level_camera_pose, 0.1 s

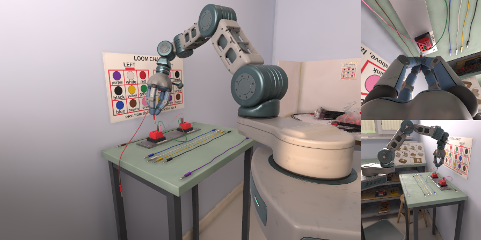R -116 135 822, -24 95 -22, -31 -29 -91, 2, tips 0 -10 158, 10 0 160, 0 11 160, -10 0 161. Base. Camera 1120, -1 22 98, 100 4 0
R471534456476595478469471409002t500500500i500500500m500500500r500500500 B500500500

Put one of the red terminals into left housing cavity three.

R472539455476595478469472409000t500507496i486500493m500486492r515500492
